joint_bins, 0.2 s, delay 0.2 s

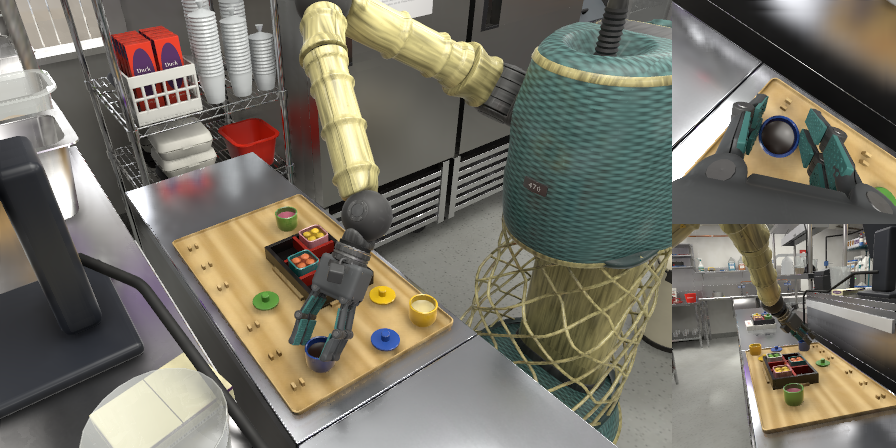R joints 125 19 47 110 59 39 91, 815 47 62, 64 23 -73, 33 -94 0, 52. Torso joints 585. Base. Camera 1124 587 739, -45 -68 -57, -82 57 -4

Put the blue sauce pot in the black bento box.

139 133 127 131 143 122 112 104 128 128 128 128
